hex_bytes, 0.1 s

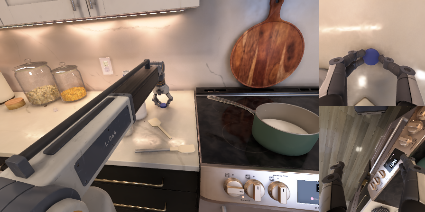R 430 322 134, 0 100 0, -34 0 94, 126, tips 0 -75 146, 12 74 147, -12 74 147. L -15 468 820, 7 97 24, 97 0 -25, 31, tips 0 24 144, 12 -23 146, -12 -25 146. Camera 483, -4 51 86, 100 8 0

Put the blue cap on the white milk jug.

800800800800800800000800800800800800800800800800800800800800800800EED800800800800800800800800800
